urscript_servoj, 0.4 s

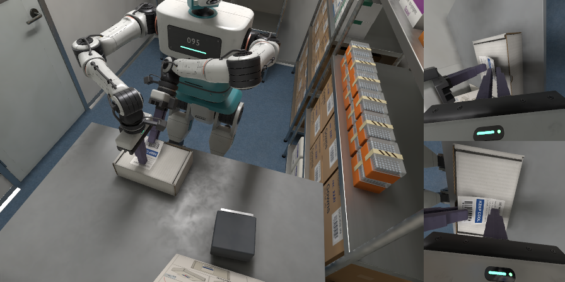R joints 90 9 -86 70 89 -94 -31, 518 -17 87, -1 0 -100, 100 3 -1, 0. L joints 108 2 -109 120 57 -89 35, 438 -21 105, 71 2 -70, -70 -1 -71, 11. Torso joints 336. Base. Camera 906 330 786, -62 -18 -77, -36 93 7
servoj([1.5745, 0.1563, -1.4941, 1.2250, 1.5556, -1.6464, -0.5326]) # right
rq_move(255) # right
servoj([1.8870, 0.0303, -1.9102, 2.0977, 0.9988, -1.5513, 0.6044]) # left
rq_move(234) # left
set_torso([0.336])
set_base([0.000, 0.000, 0.0000])

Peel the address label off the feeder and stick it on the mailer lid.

servoj([1.5683, 0.1596, -1.5003, 1.2258, 1.5446, -1.6346, -0.5353]) # right
servoj([1.9054, 0.0336, -1.8722, 2.1290, 1.0341, -1.5771, 0.6155]) # left
set_base([0.000, 0.000, -0.0003])
